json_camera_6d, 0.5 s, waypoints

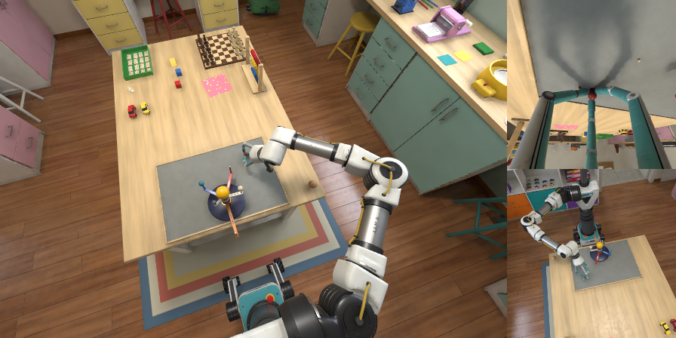R -36 -74 1024, -37 -7 92, -92 10 -37, 16, tips 0 -12 201, 13 8 201, -14 8 200. Base. Camera 927, -1 -42 -91
{"arm": {"position": [-0.036, -0.074, 1.024], "rotation": [0.071, 0.992, 0.102, -0.925, 0.103, -0.367], "gripper": 0.016, "thumb": [0.000, -0.012, 0.201], "index": [0.013, 0.008, 0.201], "middle": [-0.014, 0.008, 0.200]}, "base": [0.000, 0.000, 0.000]}

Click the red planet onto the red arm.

{"arm": {"position": [-0.038, -0.096, 0.968], "rotation": [0.085, 0.992, 0.097, -0.921, 0.115, -0.371], "gripper": 0.000, "thumb": [0.000, 0.000, 0.194], "index": [-0.004, -0.002, 0.193], "middle": [0.003, -0.002, 0.192]}, "base": [0.000, 0.000, 0.000]}
